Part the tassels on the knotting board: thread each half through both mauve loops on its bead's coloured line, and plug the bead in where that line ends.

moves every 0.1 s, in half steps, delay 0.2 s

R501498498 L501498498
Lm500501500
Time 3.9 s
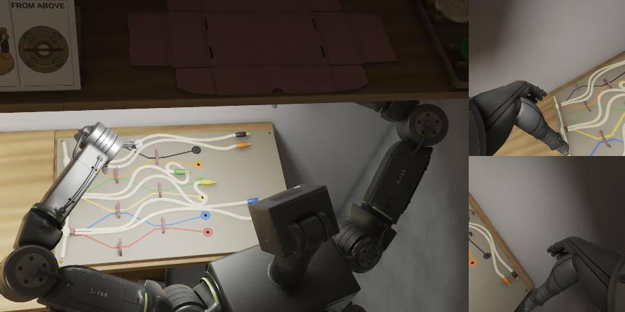C555 R559772486500600500458500591080t513490603i518589604m503590605r489590602l476588586e640735439 L459784435500600500543500409081t513510603i518411604m503410605r489410602l476412586e444745342

Li498500500m500516499r500509501l500502501
Li497500500m500537488r500536496l502520506
Li496500500m501547468r502554473l505545497
Li497500500m502535463r502544457l506551473
Lr502520462l503532461
Lm501504489l502510471
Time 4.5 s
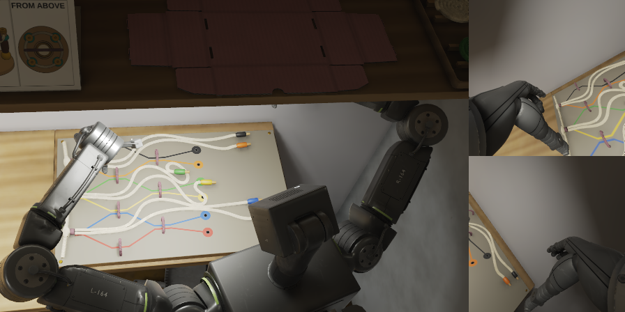C555 R559772486500600500458500591080t513490603i518589604m503590605r489590602l476588586e640735439 L459784435500600500543500409061t513510603i513411604m505462572r491467569l482465573e444745342

Lm500501495l500500486
Lm500500496r500499496
Rm500499500 Ll500499498
Ri498500500m500484499r500491501l500498501 Ll500500499
Ri496500500m500463488r500464495l502480506
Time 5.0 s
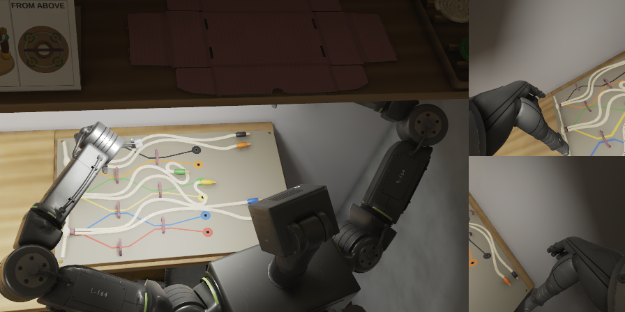C555 R559772486500600500458500591080t513490603i518589604m503589605r489590602l476588586e640735439 L459784435500600500543500409060t513511603i513412604m505464563r491466556l482467551e444745342

Ri496500500m501453468r502446473l505455497
Ri497500500m502465463r502457456l506449473
Rl503468461
Rm501496489l502490471
Rm500499495l500500486
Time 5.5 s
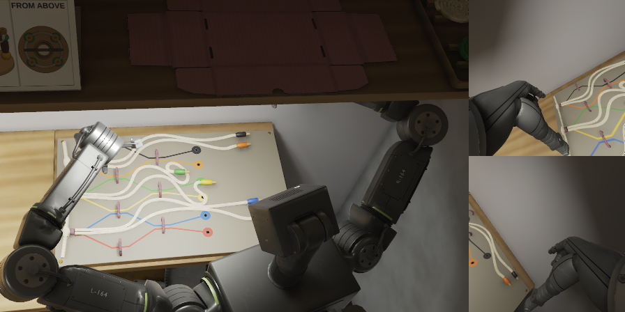C555 R559772486500600500458500591061t513490603i513589604m505537569r491533563l482532565e640735439 L459784435500600500543500409060t513511603i513412604m505464563r491466556l482467550e444745342

Rm500500496r500501496 Li500501500
R502512497t500506501i500495501l500500497 L502512497t500494501i500506501
R502532497t500511501i500489501 L502532497t500489501i500511501
R502550497t500512501i500487501 L501550498t500488501i500511500
R501556498t500512500i500487500r500500499 L501556498t500487500
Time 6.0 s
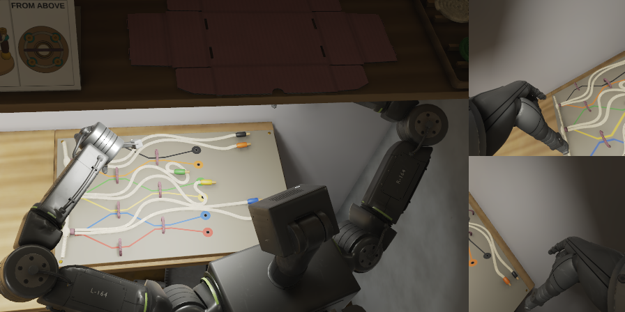C555 R559774486500600500458500591048t513497604i513580605m505536563r491534556l482532550e641736439 L459787435500600500543500410047t513503604i513422607m505464563r491466556l482467550e444746342

R501548498t500512500i500487500 L501546498t500488500i500508499
Rt500513500i500488500 L501528498t500488500i500511500
Rt500512500i500488500 Lt500488500i500512500
Rt500510500i500495500 Lt500490500i500511500
Rt500508500i500495500 Lt500492500i500505500
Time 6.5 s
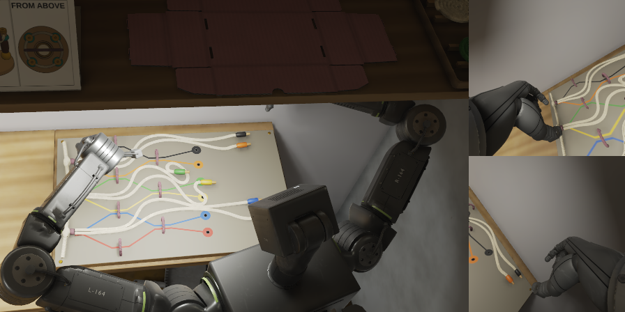C555 R559782486500600500458500591020t513516605i513561605m505536563r491534555l482532550e642739441 L459794435500600500543500410021t513485605i513438606m505464563r491466556l482467550e443749342

Rt500502500i500497500 Lt500498500i500504500
Ri500499500 Lt500501500
Rt500505499i500494499m500500499r500500499l501500499 Lt500496499i500507499m500500499r500500499l501500499
R504498498t500502500i500499500r501500500l501500500 L502498497t500498500i499501500r500500499l501500500
Rt500504499i500496499r501500500 Li499499500r501500500
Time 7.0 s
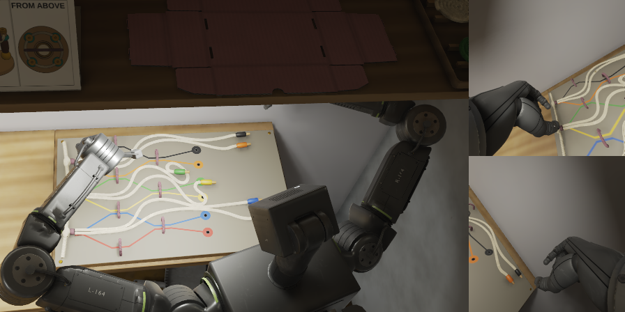C555 R559782486500600500458500591014t513520604i513558605m505536562r491534555l482532550e642739441 L459794435500600500543500409014t513480604i513444605m505464562r491466555l482468550e443749342

Rt500499500i500501500r500500501 Lr500500501
Rm500500501 Lm500500501
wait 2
B499501499
B493505496
L502498497 B482513490
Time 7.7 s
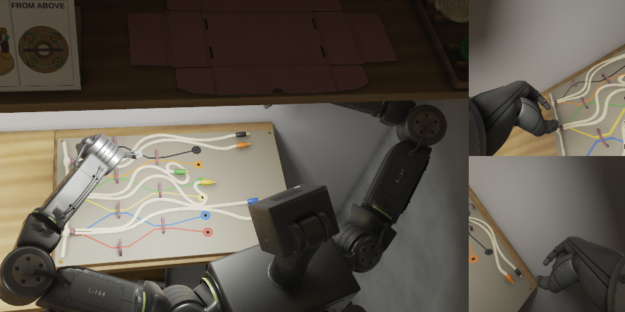C555 R559782486500600500458500591012t513522604i513557605m505536563r492534556l483532550e642739440 L459794435500600500543500409013t513479605i513443605m505464563r492466556l482467550e443749342

B469522484
B459529479
B453533475
B451535474
B452534474
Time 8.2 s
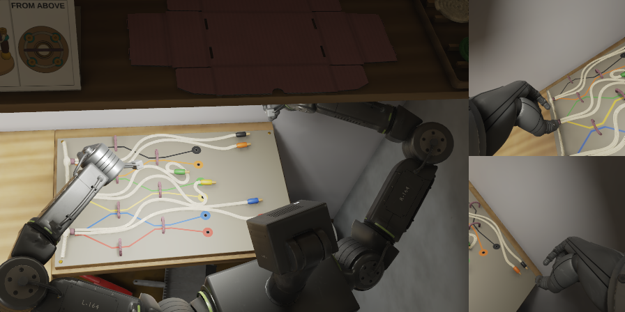C555 R564781470500600500462500593012t513522604i513557605m505536563r492534556l483532550e644739416 L461794423500600500538500407013t513479605i513443605m505464563r492466556l482467550e439749329

B457531477
B465525481
B476517487
B489508494
hold
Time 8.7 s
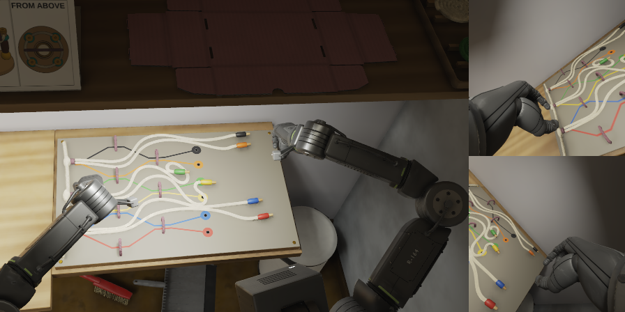C555 R568781442500600500470500595012t513522604i513557605m505536563r492534556l483532550e644739386 L462794405500600500530500405013t513479605i513443605m505464563r492466556l482467550e433749316

hold
hold
hold
hold
hold
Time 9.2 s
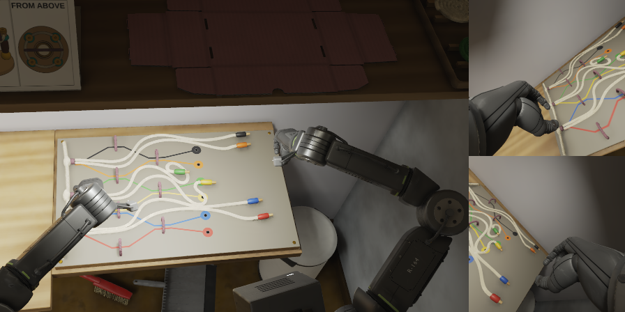C555 R569782442500600500471500596012t513522604i513557605m505536563r492534556l483532550e644739385 L463794405500600499530500404013t513479605i513443605m505464563r492466556l482467550e433749315

hold
hold
hold
R499506497498498503500
R495518497495496509500e507522511
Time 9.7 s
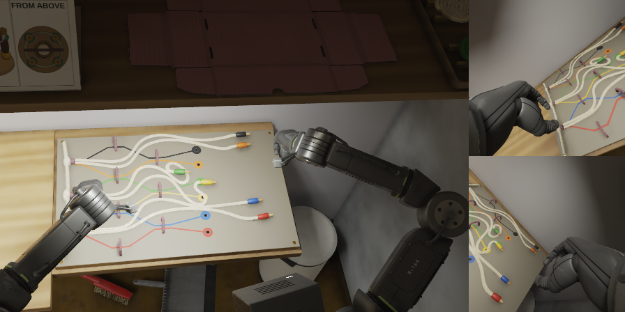C555 R569782442500600500471500596012t513522604i513557605m505536563r492534556l483532550e644739385 L463794405500600500530500404013t513479605i513443605m505464563r492466556l482467550e433749315

R489538499490492517500e515544518
R487558502486490524500e523568525
R491576504481490533500e533590523
R498586503480492539500e541606517
R511594504480496544500e551618504
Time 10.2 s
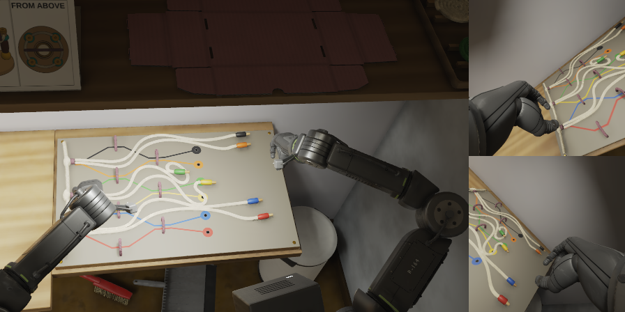C555 R566788441491599494466503594012t513522604i513557605m505536563r492534556l483532550e647748388 L463794404500600500530500404013t513479605i513443605m505464563r492466556l482467550e433749315

R528596507482502547500e558622487
R548598509485508547500e560620472
R569596512488516541500e566608453
R586592510492520534500e563588439 Le501500503
R596584509497522526500e559566430
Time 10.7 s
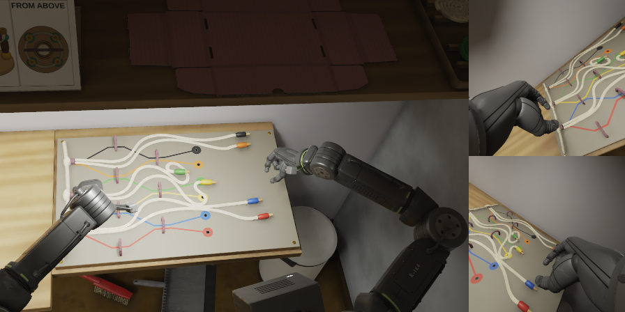C555 R569807443462590481465505593012t513522604i513557605m505536563r492534556l483532550e659772386 L463794404500600500529500404013t513479605i513443605m505464563r492466556l482467550e433749315

R599572504501522519500e551548430 Le500504504
R594560501502522513500e544528435
R584546498503520506500e532516444
R568534498502516504500e525506457
R546522496503510502500e516502472
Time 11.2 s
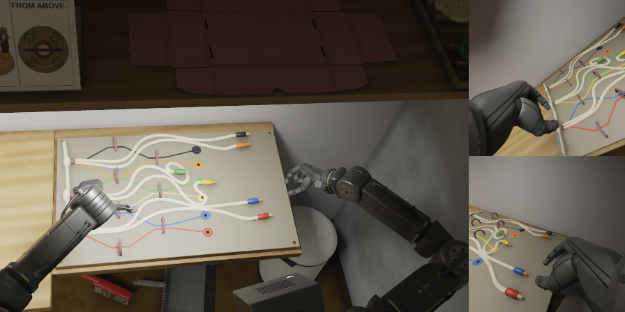C555 R589823445444582487480502598012t513522604i513557605m505536563r492534556l483532550e669781372 L463794404500600500529500404013t513479605i513443605m505464563r492466556l482467550e433750315

R524510498e506502485
hold
R504500498
hold
hold
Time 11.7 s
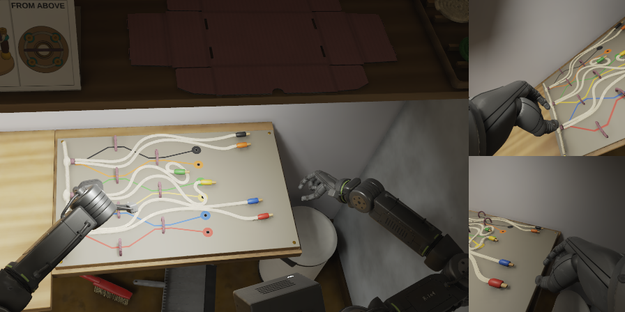C555 R595826445443582491484500599012t513522604i513557605m505536563r492534556l483532550e672782368 L463794404500600500530500404013t513479605i513443605m505464563r492466556l482467550e433749315

hold
L528508504500502496500
L555518513503502490500
L586528524504504484500e520486550
L601534528504506481500e524486560
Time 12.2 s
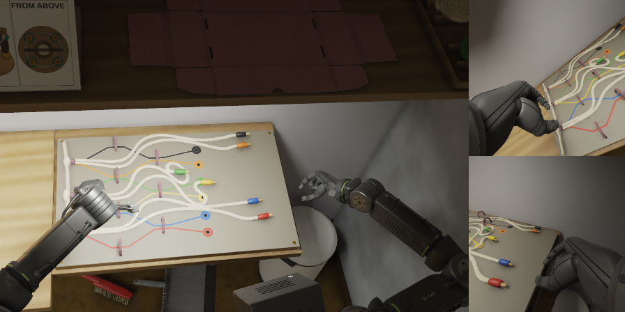C555 R595826445443582491484500599012t513522604i513557605m505536563r492534556l483532550e672782368 L466795405502600500529500404013t513479605i513443605m505464563r492466556l482467550e433749317

L609536530505506480500e529486567
L611538531505506480500e531494571
L613538532506506478500e533498574
L614538531506506478500
L614538531506506478500
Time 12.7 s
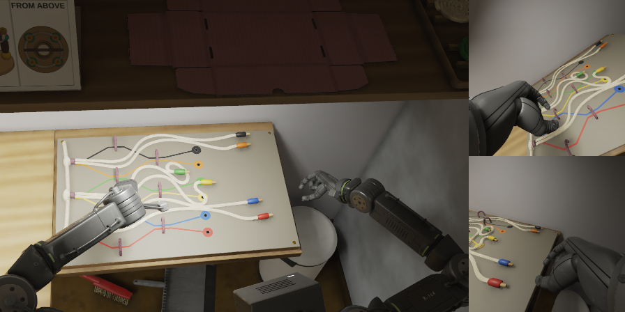C555 R595826445443582491484500599012t513522604i513557605m505536563r492534556l483532550e672782368 L490803413516599503525499403013t513479605i513443605m505464563r492466556l482467550e439747330

L614538531505506480500
L611538531505506480500e546518577
L613538532506506478500e549522576
L611538531506506478500e551530575
L611538531506506478500e552536574
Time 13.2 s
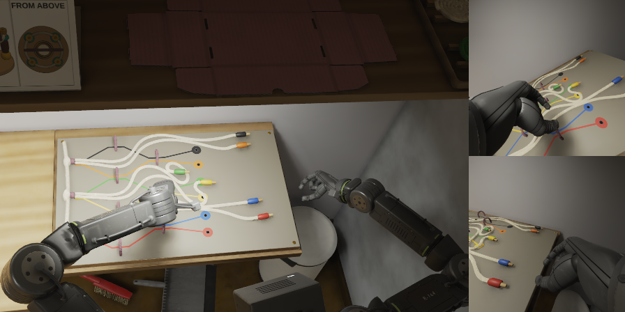C555 R595826445443582491484500599012t513522604i513557605m505536563r492534556l483532550e672782368 L513811420530595505521498402013t513479605i513443605m505464563r492466556l482467550e448749346

L611538531506506478500e556540571
L613540532506506478500e560544569
L613540532506506478500
L613538532506506478500
L611538531506506478500
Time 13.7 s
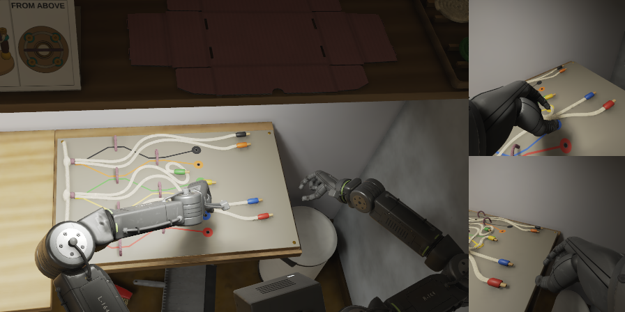C555 R595826445443582491484500599012t513522604i513557605m505536563r492534556l483532550e672782368 L534818427542590506517499401013t513479605i513443605m505464563r492466556l482467550e459757360

L609538530506506478500e569562553
L601536528505506480500
L589530526505504482500
L560520516
hold
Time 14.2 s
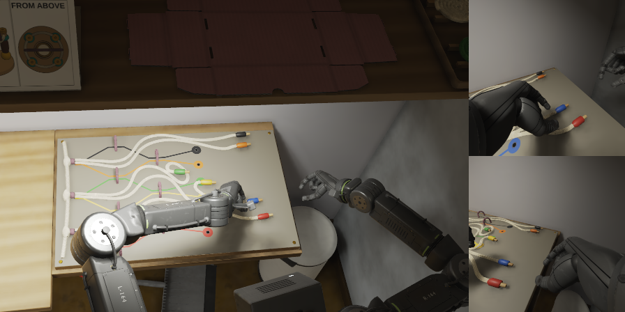C555 R595826445443582491484500599012t513522604i513557605m505536563r492534556l483532550e672782368 L556826433555584506512499401013t513479605i513443605m505464563r492466556l482467550e472768371

hold
hold
L498498499
hold
L505512499500496500500
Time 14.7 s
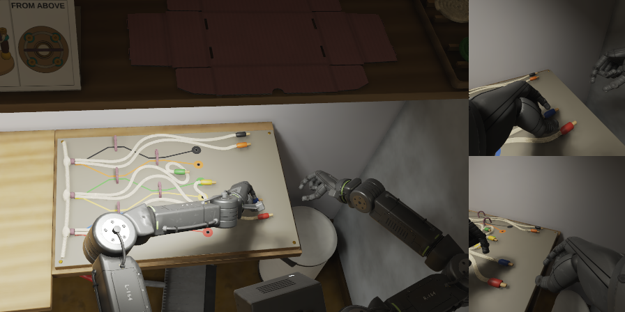C555 R595826445443582491484500599012t513522604i513557605m505536563r492534556l483532550e672782368 L560827434557582507512500401013t513479605i513443605m505464563r492466556l482467550e475771372

L514532496500486500500
L522550494500478500500
L526560494500472500500e542556515
L524558495501474498500e541552512
L518550497501480498500e536544509
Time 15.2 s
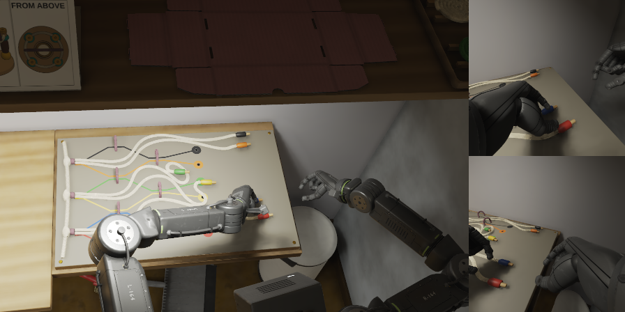C555 R595826445443582491484500599012t513522604i513557605m505536563r492534556l483532550e672782368 L563834435556582512521500402013t513479605i513443605m505464563r492466556l482467550e478778374

L512540495501486498500e525534505
L506536497500488500500
L504528498
hold
hold
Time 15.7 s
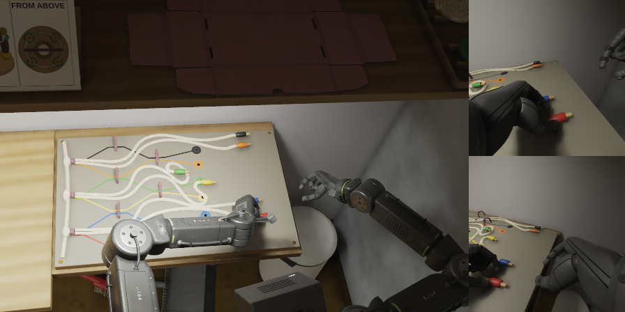C555 R595826445443582491484500599012t513522604i513557605m505536563r492534556l483532550e672782368 L566843434555582518532500405013t513479605i513443605m505464563r492466556l482467550e484785375

hold
Lt499494500i500505500
hold
Li500506500
Lt500494500i501506500
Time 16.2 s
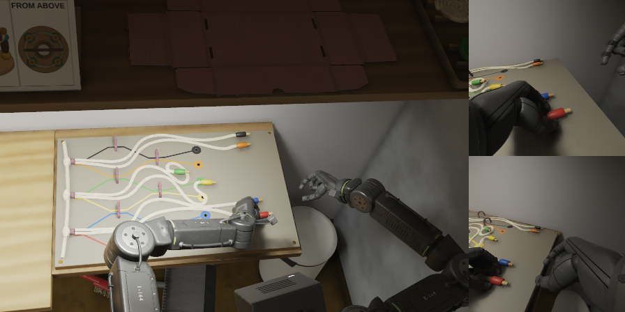C555 R595826445443582491484500599012t513522604i513557605m505536563r492534556l483532550e672782368 L566844435554582519533500406008t513475605i513446606m505464563r492466556l482467550e484785375

Lt499494500i501506500
Lt500496499i501504499m500500499r500500499
Lt500492497i501509497m500500498r500500498l500500498
Lm500500497r500500497
Lt500489497i502510497m500500497l501500498
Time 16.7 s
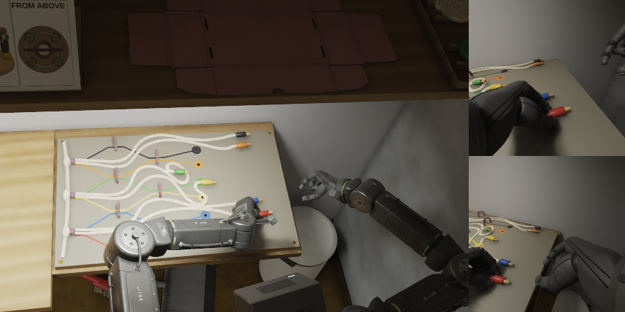C555 R595826445443582491484500599012t513522604i513557605m505536563r492534556l483532550e672782368 L566844435554582519533500406004t514473605i513449606m505464561r492466555l482467549e484785375

Li502510497m500500497r500500498l501500498
hold
Lt500490497i501509497m500500497r500500498l500500498
Lt500491498r500500498l500500498
Lm500500498r500500498
L498496499t500488496i501512496m500500498r500499498l500499499
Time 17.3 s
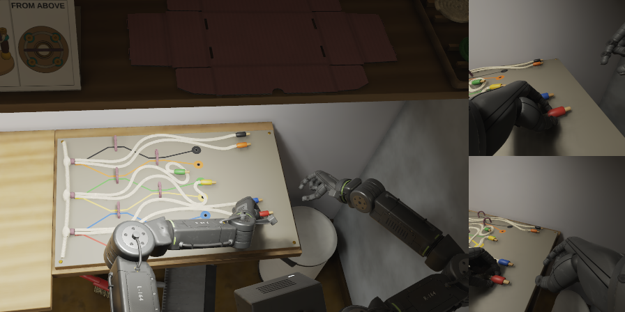C555 R595826445443582491484500599012t513522604i513557605m505536563r492534556l483532550e672782368 L566844435554582519533500406004t514473605i514449606m505463556r492467551l482467546e484785375

L493482496t500487496i501513496l500499499
L486462497t500488497i502511497m500500498r500499498l500499499
L477442496t500492498i501508498m500499499l500499499
L467428497500504500500t500493498r500499500e463448493
L449412501500510500500i501508498m500500502l500500501e447434484
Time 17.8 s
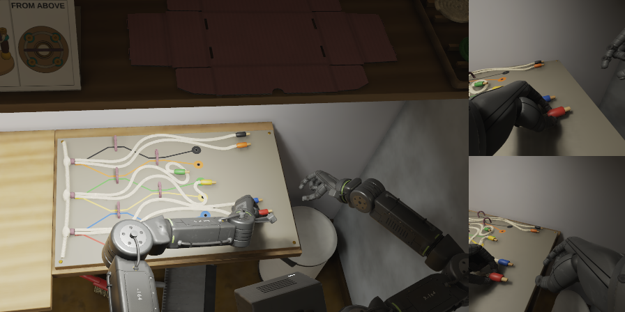C555 R595826445443582491484500599012t513522604i513557605m505536563r492534556l483532550e672782368 L565839434554582519533500406004t513473605i513449606m505463554r492466549l482466544e482783375

L434400503500514500500r500500501e434422474
L421390505501516498500e424420464
L416386502501518498500t500491497i501509497e426418456
L412382500501516494500t501490497i501510497e424424447
L410384497502514492500t501489497i502511496m500500499r499499499l500500499e425434441
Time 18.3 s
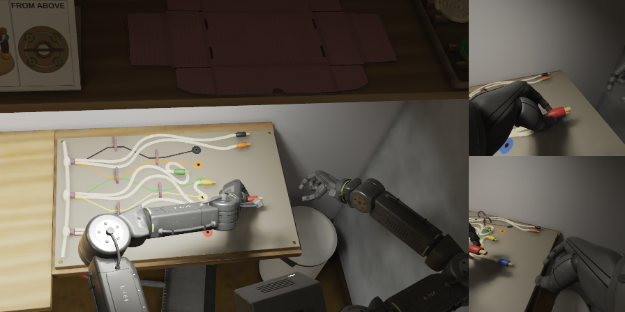C555 R595826445443582491484500599012t513522604i513557605m505536563r492534556l483532550e672782368 L552820435556582514525500403004t513473605i513449606m505463556r492465550l482466545e469768369

L407388493502510488500t501488497i502512496m500500498l500499499e424448436
L405392489503508486500t501487496r500499498l500499498e424460431
L400394486504506481500i502513496m500499498e424472427
L398396481503504479500e426484423
L396398480504502477500e429496423
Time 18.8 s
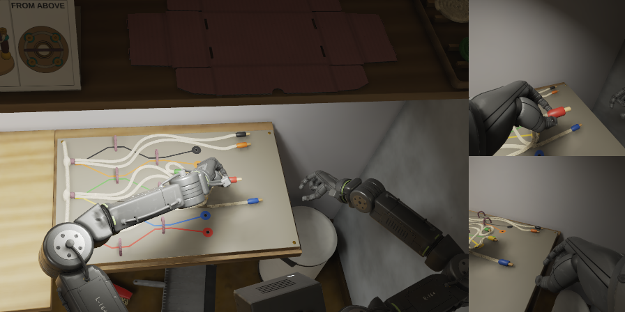C555 R595826445443582491484500599012t513522604i513557605m505536563r492534556l483532550e672782368 L531795434564576511517500402004t513473605i513449606m505462554r492464548l482465543e453757356

L396400477505500475500e435506424
L393406473504498477500e440512424
L391412470504496477500e443516422
L386418465505492480500
L382424460504490481500
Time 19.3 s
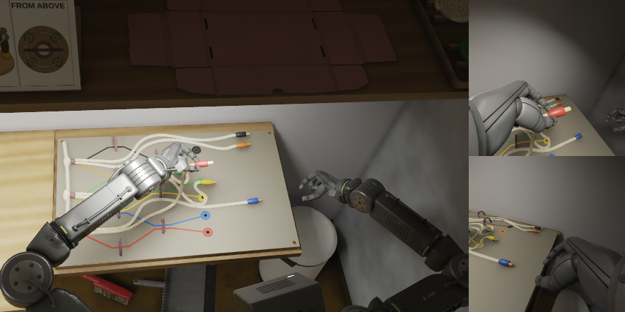C555 R595826445443582491484500599012t513522604i513557605m505536563r492534556l483532550e672782368 L513777430575565514518500402004t513473605i513449606m505462553r492464548l482465543e440757340

L379434454503486486500
L377442448502482488500
L376452443503478490500
L375460440502476492500e471514405
L374468437500472496500
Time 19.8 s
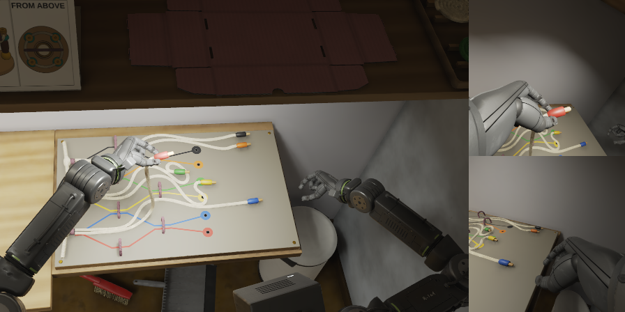C555 R595826445443582491484500599012t513522604i513557605m505536563r492534556l483532550e672782368 L488764421579556524529501404004t513473605i513449606m505462553r492464548l482465543e431762322

L373476436499470497500
L372482438498468499500
L372490438499466502500t502487496m500500499r500499499
L370502442496464502500
L372510443495460504500
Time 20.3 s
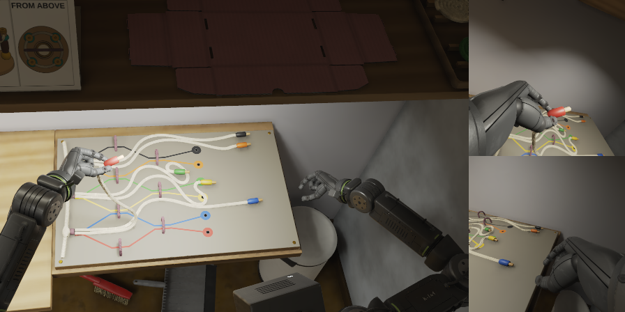C555 R595826445443582491484500599012t513522604i513557605m505536563r492534556l483532550e672782368 L462759409574555540548500412004t513473605i513449606m506462553r492464547l482465543e427766303

L371520447493458505500
L373530448491456508500
L374540454490456510500
L378550456489454512500
L380558459487456511500
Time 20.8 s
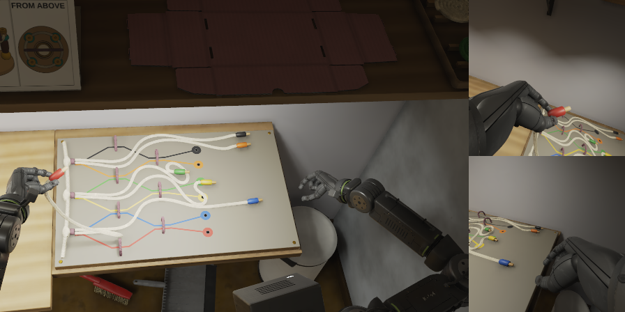C555 R595826445443582491484500599012t513522604i513557605m505536563r492534556l483532550e672782368 L436763399557559556571498429004t514473605i513449606m506462552r492463547l482465543e427772290

L384566461487456511500
L390576467485460510500
R498498496 L395584470484462512500
R477496484 L403594477482468511500
R450494471 L410602481482472511500
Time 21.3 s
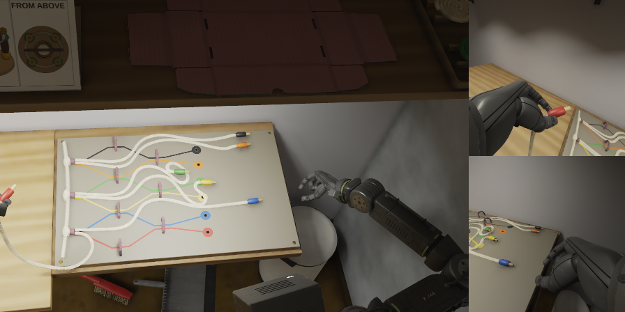C555 R595826445443582491484500599012t513522604i513557605m505536563r492534556l483532550e672782368 L411777392535568564588498453004t514473605i513449606m506462552r492463547l482465543e428776283

R422492455 L419612484482476511500
R403490444 L429620487482480508500
R393488437 L446626490482488508500
R390486435500500500500 L466632495484496507500
R390486435 L502630501487508506500
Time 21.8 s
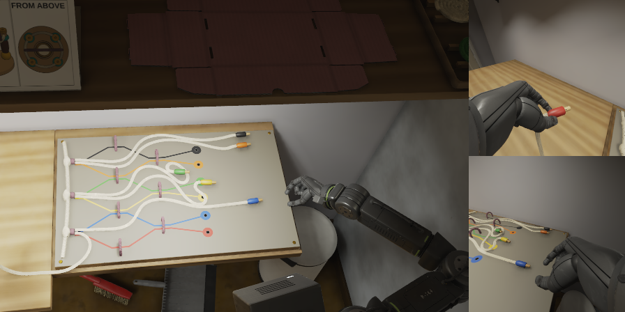C555 R580825437443582491484500599012t513522604i513557605m505536563r492534556l483532550e669783372 L395800388521578560595499468004t514473605i513449606m506462552r492463547l482465543e428777282

R388486434e454522561 L538624506493518505500
R387488436 L570606510495532504500t501489497i502512496
R386490437 L590586512499540502500t501490497i501511496
R386494442 L598562514500546500500t501489497i502512496
R383496447 L599544515500548500500t501487496
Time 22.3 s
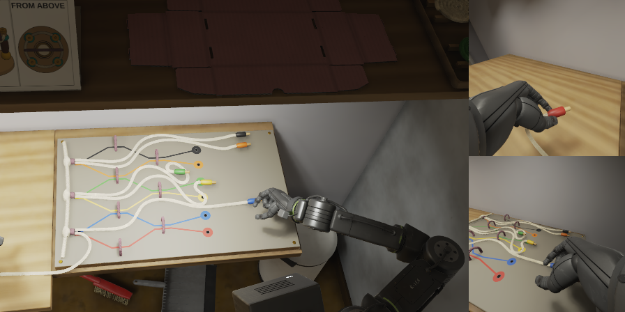C555 R557822424444582491484500599012t513522604i513557605m505536563r492534556l483532550e659788384 L401824390526582552589500455005t514473605i513450606m506462552r492463547l482465543e428779283

R381500455e387536576 L598532514500550500500i502513495
R378504460e379532571 L593522514500550500500
R377508465e372530563 L591514515500550500500
R376512471e366528553 L588508516500550500500
R377514473e365524543 L590504517500550500500
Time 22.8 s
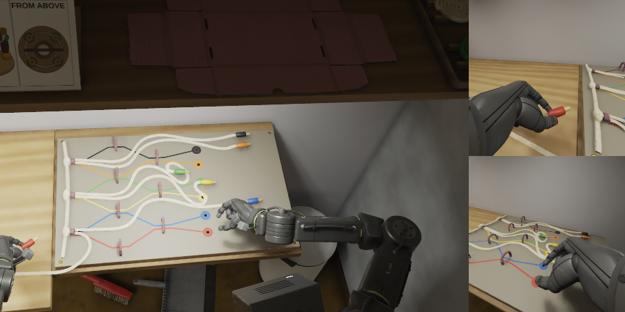C555 R530823414444582491484500599012t513522604i513557605m505536563r492534556l483532550e637796399 L423832393542582538567500425004t514473605i513450606m506462552r492463547l482465543e428779285

R376516475e364504537 L591504515500550500500e492496534
R377518478e370500527 L594506517501550498500e495492541
R381522478e372488519 L594506517501550498500
R391528481e386486511 L591512515500544500500
R403530484e400494502 L584514514500538500500
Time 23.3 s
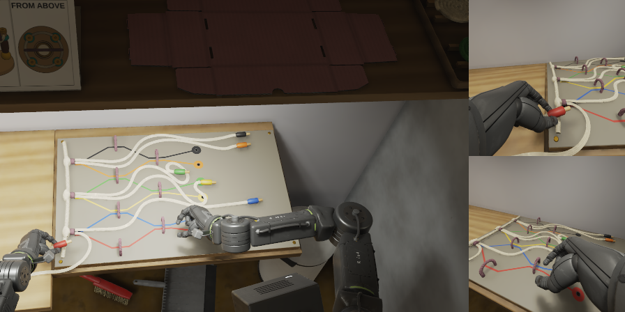C555 R507827410444582490484500599012t513522604i513557605m505536563r492534556l483532550e610798406 L439834396553582523540500409004t514473605i513450606m506462552r492463547l482465543e427779292

R414536485e407508493 L578520512500530500500
R420538487e417518487 L572524511500524500500t501490497i502509497
R429540487 L567528508500518500500t501493498i501507498m500501502r500501501
R439534490 L558528508500512500500m500501503r500501502l501501502
R461524492 L541520505m500501503r500501503
